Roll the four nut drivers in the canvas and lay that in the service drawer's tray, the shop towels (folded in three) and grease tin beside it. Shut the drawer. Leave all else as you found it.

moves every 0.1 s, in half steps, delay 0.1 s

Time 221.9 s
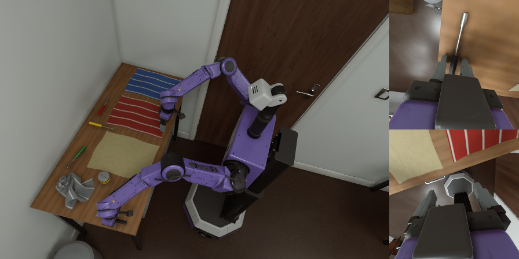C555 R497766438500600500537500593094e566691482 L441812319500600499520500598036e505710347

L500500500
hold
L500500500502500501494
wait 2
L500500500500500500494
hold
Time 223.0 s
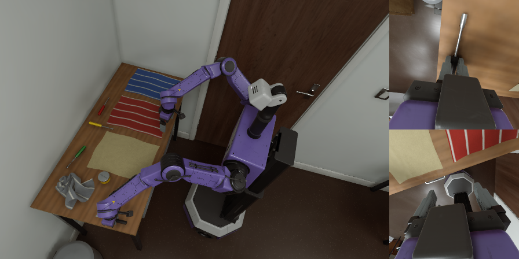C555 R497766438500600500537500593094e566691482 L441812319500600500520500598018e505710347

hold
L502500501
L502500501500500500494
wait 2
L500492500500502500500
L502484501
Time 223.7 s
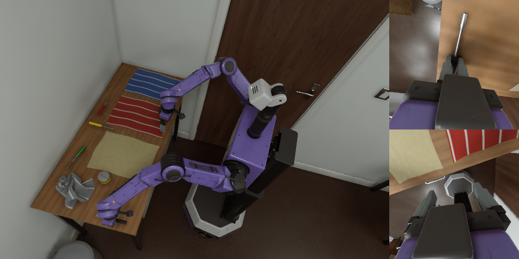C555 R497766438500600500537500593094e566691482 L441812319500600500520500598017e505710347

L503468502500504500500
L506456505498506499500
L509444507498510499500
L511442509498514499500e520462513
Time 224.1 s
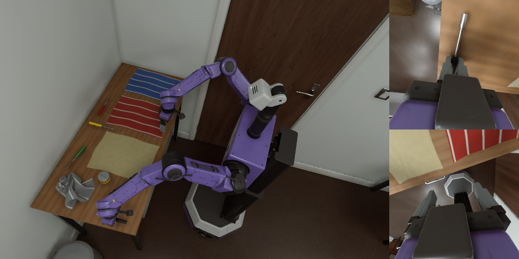C555 R497766438500600500537500593094e566691482 L442807319500600500522500597017e507706348

L513450510500518500500e520464513
L513460513500520500500
L515466514501520498500
L517468514501520498500
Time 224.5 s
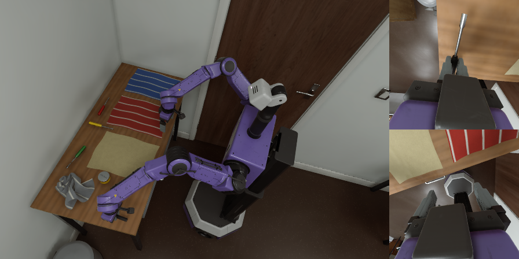C555 R497766438500600500537500593094e566691482 L444798321499600500532501595017e510700350

L518468516500522500500
L520472516500524500500
L521472519500526500500
L521474519500526500500
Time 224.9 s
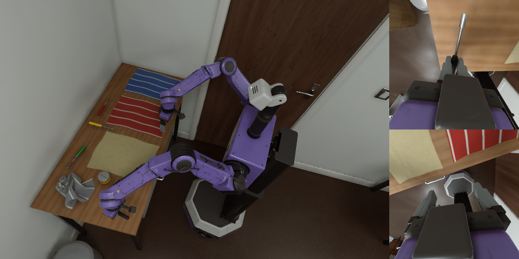C555 R497766438500600500537500593094e566691482 L447792324499600500545500589017e514694351

L521474519500528500500
L524476518500528497500
L524478521500530497500
L526480523500530500500
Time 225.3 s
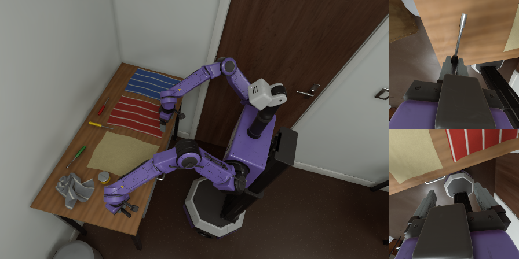C555 R497766438500600500537500593094e566691482 L451788327500600500560500580017e519689352

L527482524500532500500
L529482525500534500500
L529482525500536500500e527478511
L529484525500536500500e528478509
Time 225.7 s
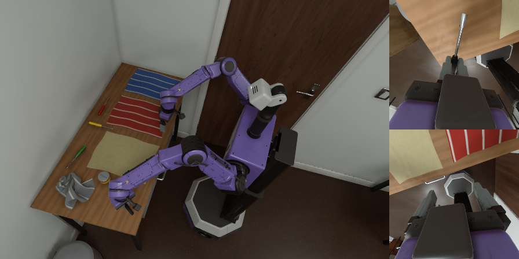C555 R497766438500600500537500593094e566691482 L456784331500600500575500566017e523684353

L532486527501538498500
L533488529500538497500
L533490529500540500500
L535492530500542500500
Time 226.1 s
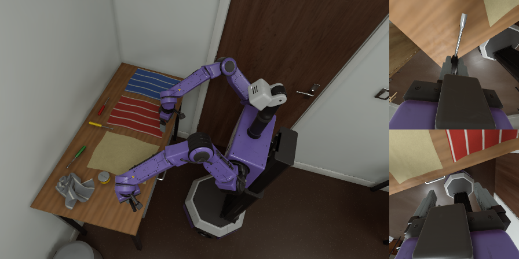C555 R497766438500600500537500593094e566691482 L461782336500600500588500547017e529680354

L537494531500544500500
L537494531501542498500
L532496527500538500500
L527496524500534500500
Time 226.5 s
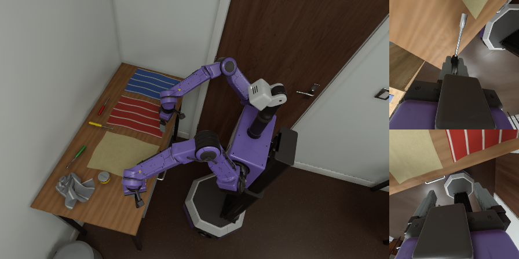C555 R497766438500600500537500593094e566691482 L468781342500600500598500522017e534676353

L519498518500524500500
L513500513501516498500
L508500506
L503500502
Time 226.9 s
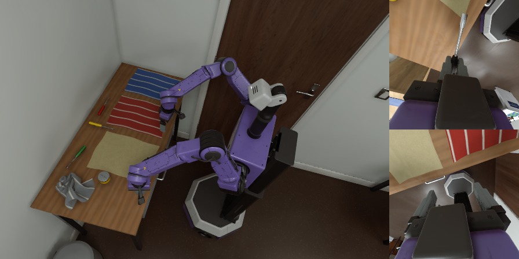C555 R497766438500600500537500593094e566691482 L472780345500600500600500505017e538674353

hold
hold
B503500504
B510500517
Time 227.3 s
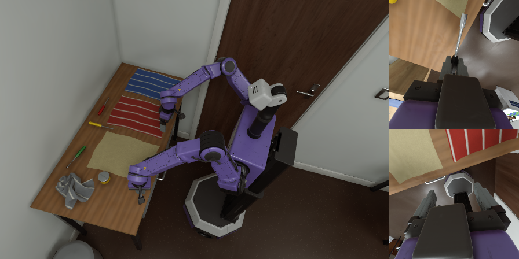C555 R497766438500600500537500593094e566691482 L472780346500600500600500504017e538674352

B521501534
R494502498 L495504496 B531501550
B539502561
L495504496 B542503567
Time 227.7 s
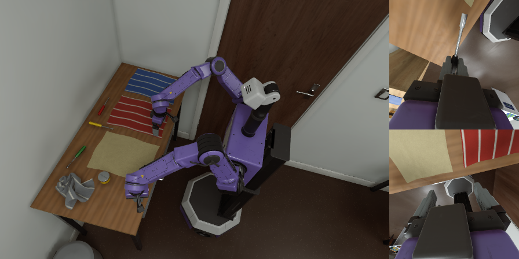C555 R484766429500600500526500596094e551691480 L469780334500600500599500514017e535674349

B542503567
R502498497 B537502558
B530501547
B521501533
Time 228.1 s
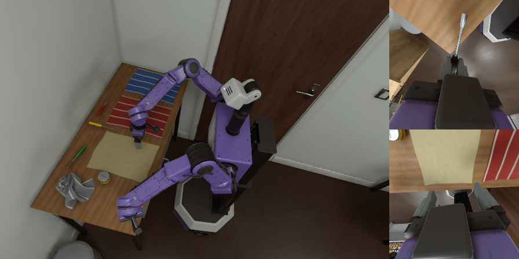C555 R463767409500600500508500600094e520691472 L467781313500600501595500533017e529674339

R505498504 L503496502497500500500 B511500516
R506498505 L502496504 B510500498
B521500482
B537499471
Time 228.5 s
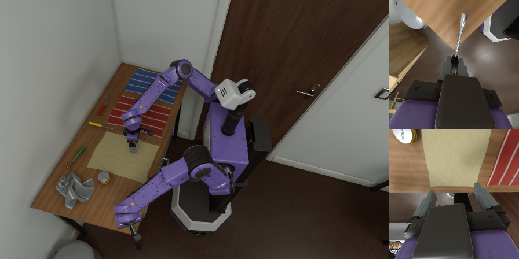C555 R458766405500600500505500600094e509691468 L465780309500600500593501536017e525674337

R486506505 L486506505 B549499463
L483508505 B554498461
R492504504 B551498462
B542499468
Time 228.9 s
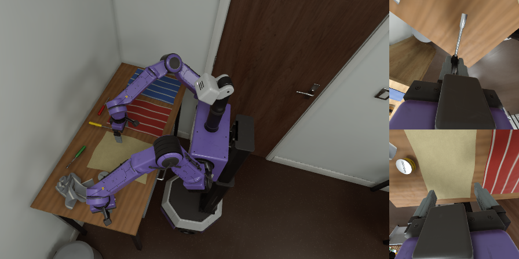C555 R437767420500600500515500599094e497691477 L433781325501600499597500526017e501674345

B528500480
R511494496
L508496493502500501500
hold
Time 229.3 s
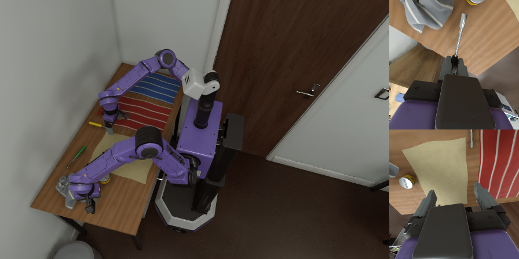C555 R429767429500600500520500598094e490691483 L420781333500600499598500520017e484674351

hold
hold
hold
hold
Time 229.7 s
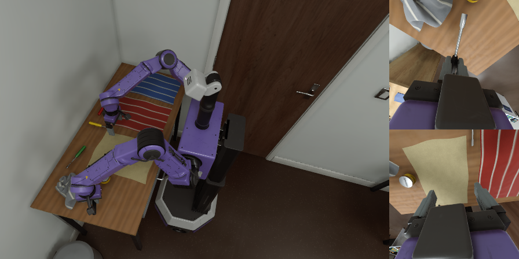C555 R429766428500600500520500598094e490691483 L421780332500600500598500521017e485674351

hold
hold
hold
hold
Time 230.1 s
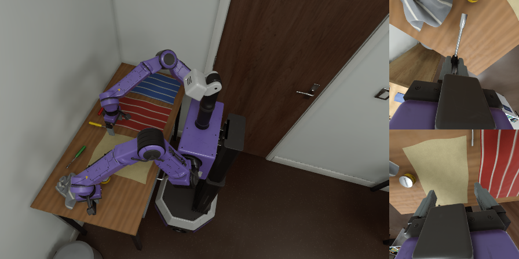C555 R430766428500600500520500598094e490691483 L421780332500600500598500521017e485674351

R496502505 L500500510500502500500
R493504509502500501493 L501500521500506500500
R484508520500500503500 L502500542500512500500
R475514531499500504489 L502500562500518500500
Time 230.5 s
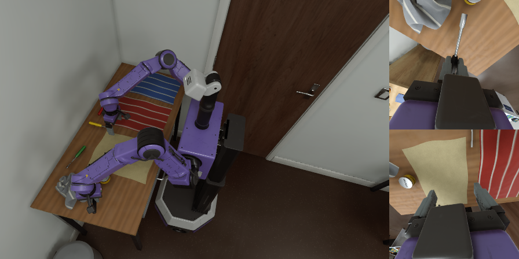C555 R429767429500600501520500598087e490691483 L421780335500600500598500519017e485673351

R468520541501502506500 L500502581500522500500
R464524546501502506494 L500504591500524500500
R461526546502502507500 L500508594501524498500
R461528543501500506494 L502510595503524500500e500506536
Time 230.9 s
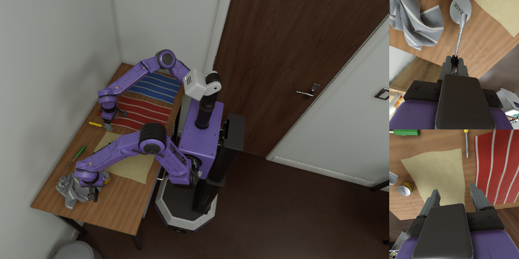C555 R423770436497600501521500598075e489694485 L421781349500600499600500505017e486673356

R464530540502500507500 L501512592503522500500
R462530539502500507495 L503514591502520501500
R463530537 L501514590500518500500
R462532536501502506495 L502516588500516500500
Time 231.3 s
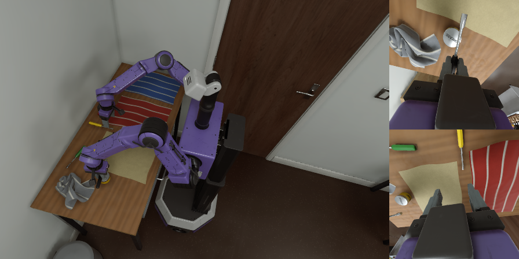C555 R416776443493600502521500598064e487697488 L421783366500600500600500491017e486674363

R463534534501502506500 L501518587500512500500
R463534532501502506495 L502520585502510501500
R465536528501500506500 L502522585502508501500
R465536526501500506495 L505526585503508500500e483518522
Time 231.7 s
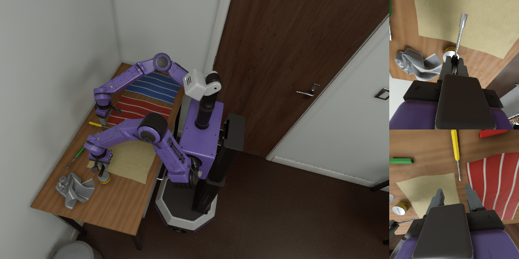C555 R409782450490599502522500598054e484702489 L422787382500600499599500483017e485677369

R464538523501500506500 L502534588e472524516
R464540523502500504496 L502542588500504500500e465530513
R464544520502500504500 L502552585500504500500e459536514
R464544520501500506496 L502556575e462540519
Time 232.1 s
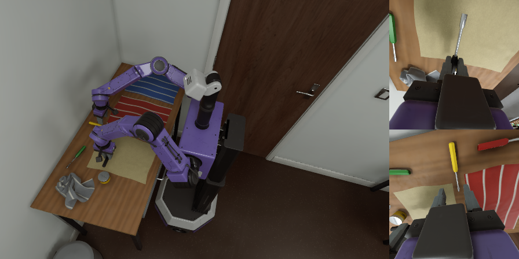C555 R403789454488599503522500598045e481708489 L422793398500600499598500480017e481681374

R465546518501500506500 L502558555e465538516
R468546518501500506500 L504556534e467534510
R469546514 L504550518
R473542512502500504497 L502544507
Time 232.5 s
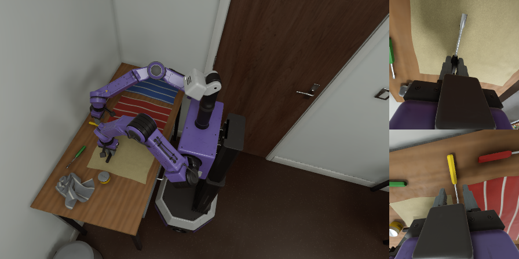C555 R396798458485599503522500598041e478715487 L423804407500600500598500479017e474688377

R479532507 L500532503
R487520507 L499520502
R493508502 L502510501
hold
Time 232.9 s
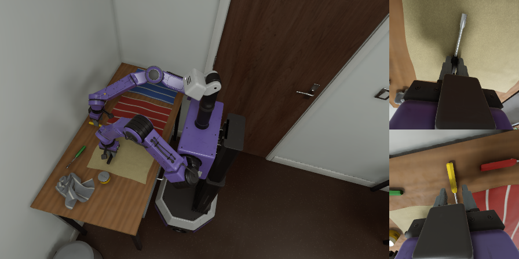C555 R393803459484599504522500598038e476721485 L423809408500600500598500479017e471692378

L501500498
hold
hold
hold
L500502500
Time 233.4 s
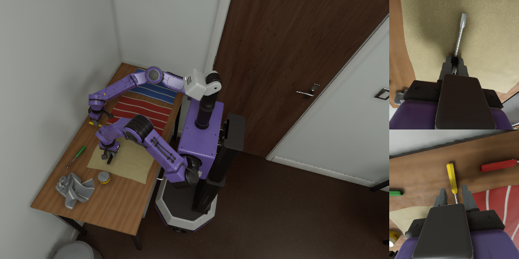C555 R393803459483599504522500598038e476721485 L423810408500600500598500479017e471692378

L500506500
L501508498
L501508498
hold
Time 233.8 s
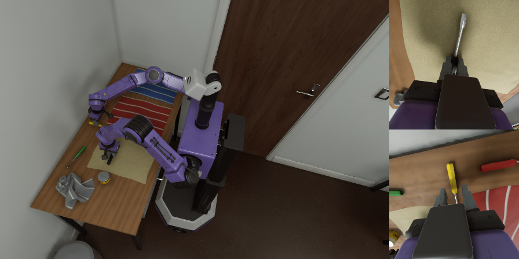C555 R393803459483599504522500598038e476721485 L423811408500600500598500479017e470693378

hold
L500500500
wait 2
L500500500500500500513
hold
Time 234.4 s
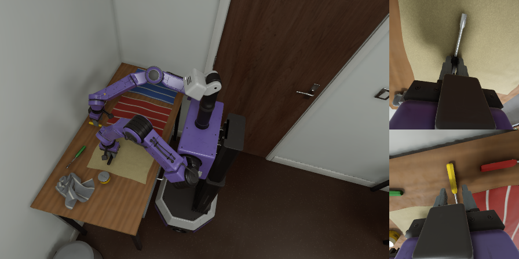C555 R393803459483599504522500598038e476721485 L423811408500600500598500479017e470693378

hold
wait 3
R500502500 L500486500
R500504500 L500470500500500500504
R500506500 L498448499
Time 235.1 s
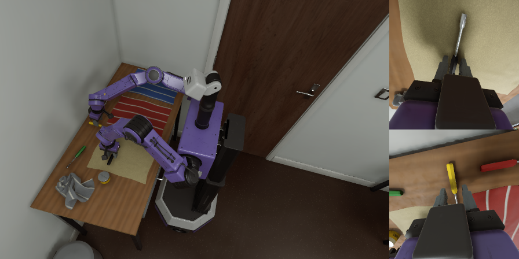C555 R393803459483599504522500598038e476721485 L423811408500600500598500479030e470693378

R500508500 L494436495500502500500
R501510498 L482440491500504503500
R501510498500500500497 L468452485500506503504
R500510500 L446466481501506506500
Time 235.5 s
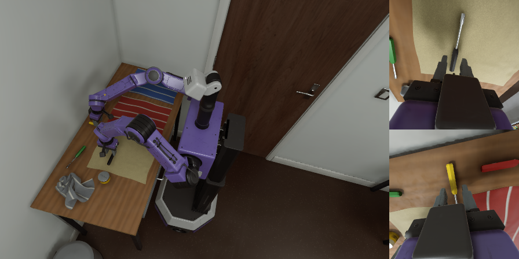C555 R393805459483599504522500598038e475722485 L421801407499600500598501478034e473688375

R500510500 L424470476501508508500
R500512500 L409476474501508511500
R500512500 L400480475501510511500
R500512500 L400486482503510512500
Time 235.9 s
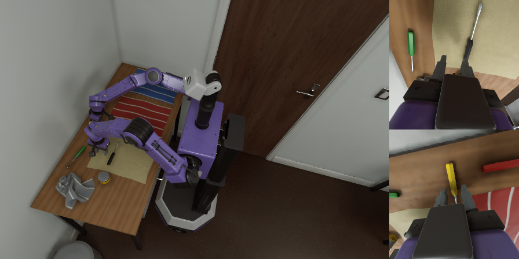C555 R393807459483599504522500598035e475723485 L409795403495600501596505473038e471689371

R500512500499500502500 L404492493501510511503
R500510500 L412504505501508511500
R500510500 L423516514501506511500
R501510498 L428534520503506510500
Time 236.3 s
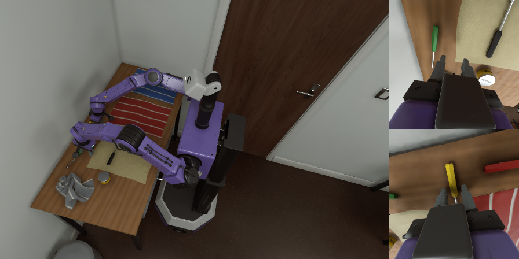C555 R393809459483598503522500598035e475724485 L392793401489599502594511468041e463696368

R501510498 L434544522501506508500
R501508498 L448544521
R500506500 L464534517501502506500
L483520512
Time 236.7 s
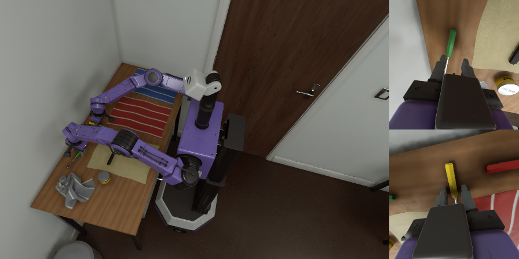C555 R393811459483598503522500598035e475725485 L380800404485599503592516465041e457709371

hold
hold
L500500500
hold
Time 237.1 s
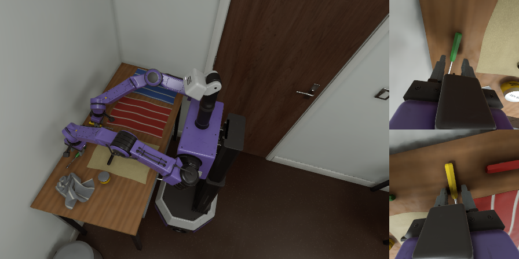C555 R393811459483598503522501598035e475726485 L378802406483598504592517465041e456713372

R500500500500500500494
R500500500
R500500500500500500494
hold
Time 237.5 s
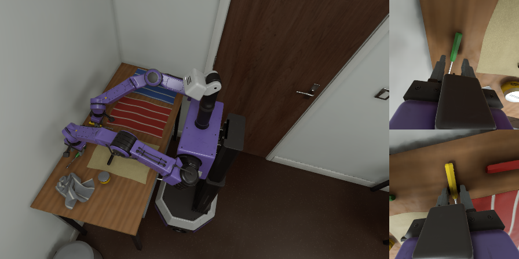C555 R393811459483598503522501598029e475726485 L377802406483598504592517465041e456713372

R500500500500500500494
hold
R500500500500500500494
hold
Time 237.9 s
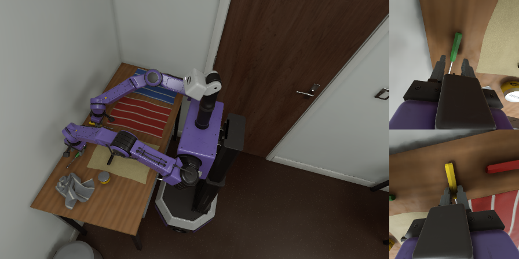C555 R393811459483598503522500598018e475726485 L377802406483598504592517465041e456713372

R500500500500500500494
hold
hold
L500502500500500500497
L500506500498500499500
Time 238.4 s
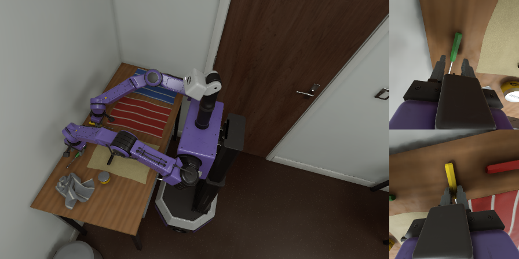C555 R393811459483598503522500598017e475726485 L377802406483598504592517465041e456713372

L500510500500502497500
L497514500500502497500
L497514500500500497500
L499514502498500496500
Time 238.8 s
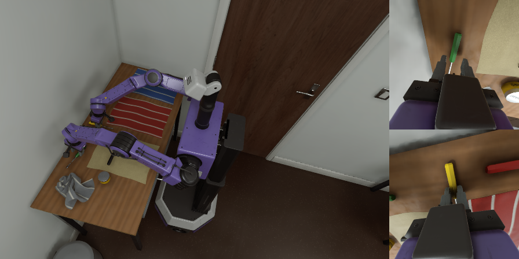C555 R393811459483598503522501598017e475726485 L377804406484599504592516464038e455714372

L499512502
L499514502500500497497
L500514500500500497500
L497512500500500497500
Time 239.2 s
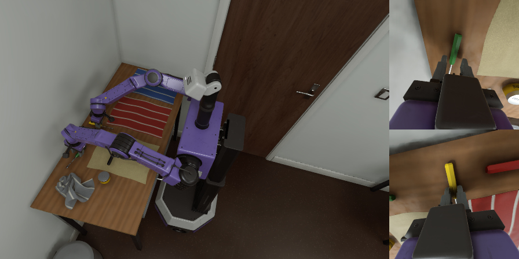C555 R393811459483598503522501598017e475726485 L377806406486599503592514464035e454718372

L497512500500500497500
L499514502500500497500
L500514500500502497500
L500514500500502497500
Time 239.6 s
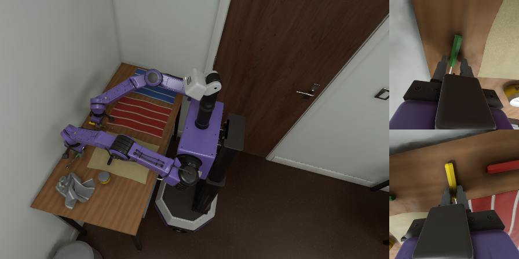C555 R393811459483598503522500598017e475726485 L377809406488599503592512464035e453722372

L498510499
L500508500498500499500
hold
hold
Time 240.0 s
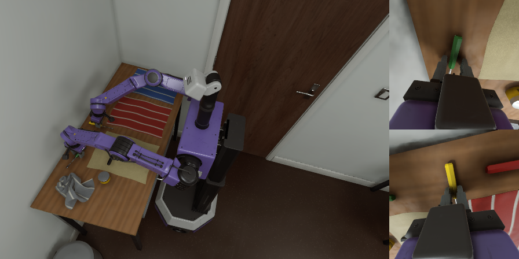C555 R393811459483598503522500598017e475726485 L376811406490599502592511463035e453724373

hold
L500498500500500500494
hold
L500500500500500500494
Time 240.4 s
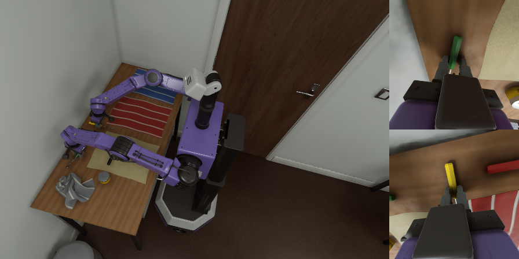C555 R393811459483598503522500598017e475726485 L376811406490599502592510463029e453725373

L500500500
L500500500500500500494
hold
L500500500500500500494
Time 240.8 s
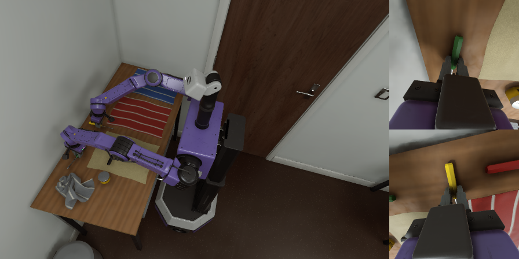C555 R393811459483598503522500598017e475726485 L376811406490599502592510463018e453725373

hold
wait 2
R503492500 L502486501500500500494
R504484501 L503472502
R507468501 L510454503
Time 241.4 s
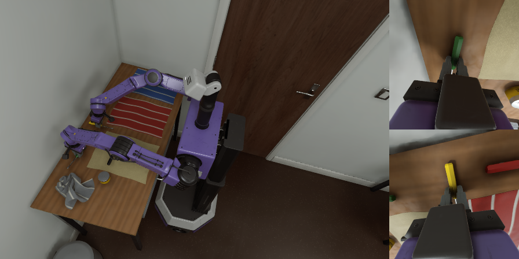C555 R393811459483598503522500598017e475726485 L376810406490599502592510463017e453724373

R510456503e508462503 L522448504501498498500
R512452501e509460505 L538452510501496498500
R513460503501500498500 L556466513501494498500
R515472504501502498500 L575476518500492500500
